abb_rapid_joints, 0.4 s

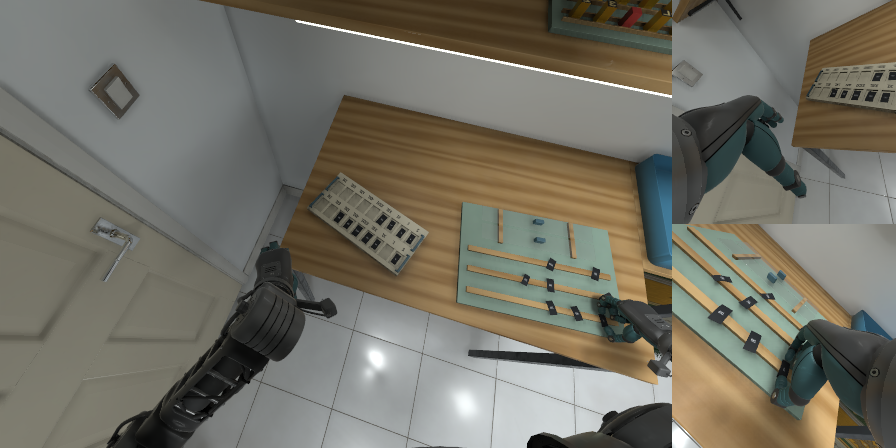R joints -42 13 67 93 72 -61 -53, 89 -688 13, 0 0 -100, 95 -31 0, 16, tips 17 23 107, 17 66 108, 7 43 74, -10 40 66. L joints 15 20 -51 136 -6 -107 52, 368 48 179, 0 0 -100, -100 0 0, 96, tips 15 12 123, 21 -106 124, 4 -106 125, -13 -107 122. Torso joints 556. Base. Head -15 66. Camera 217 -16 756, 39 -11 -92, -27 -96 0
T_ROB_R: MoveAbsJ [-42.2,13.2,67.3,93.3,71.9,-61.1,-52.5], vmax, fine, tool0;
T_ROB_R: g_MoveTo 16.3;
T_ROB_R: Set_thumb [17.1,23.4,107.0];
T_ROB_R: Set_index [17.3,66.1,108.1];
T_ROB_R: Set_middle [6.6,43.2,74.4];
T_ROB_R: Set_ring [-9.9,40.2,66.1];
T_ROB_L: MoveAbsJ [14.6,20.1,-51.1,135.8,-5.8,-106.5,52.0], vmax, fine, tool0;
T_ROB_L: g_MoveTo 96.0;
T_ROB_L: Set_thumb [15.0,12.0,123.1];
T_ROB_L: Set_index [21.1,-105.6,124.2];
T_ROB_L: Set_middle [4.0,-106.2,125.3];
T_ROB_L: Set_ring [-12.6,-106.9,121.5];
Set_torso [555.7];
Set_base [0.0,0.0,0.0];
Set_head [-15.4,66.4];

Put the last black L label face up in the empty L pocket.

T_ROB_R: g_MoveTo 1.0;
T_ROB_R: Set_thumb [17.0,27.4,105.3];
T_ROB_R: Set_index [18.6,60.7,105.7];
T_ROB_R: Set_middle [6.6,43.2,71.4];
T_ROB_R: Set_ring [-9.9,40.2,63.1];
Set_base [0.1,0.0,0.0];
